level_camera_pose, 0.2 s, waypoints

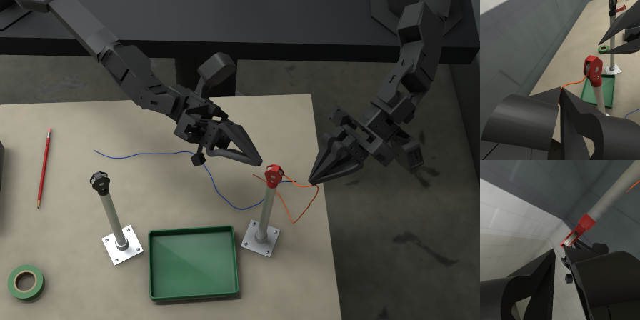R 59 872 440, 80 -12 -59, 43 80 42, 12. L 152 870 407, -65 45 -61, -28 61 75, 1. Camera 1178, 4 89 45, 100 -4 0
R515718360580488441543580542012 L538718352435545439472561575001

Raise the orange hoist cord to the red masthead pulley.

R515718360580489441543580542012
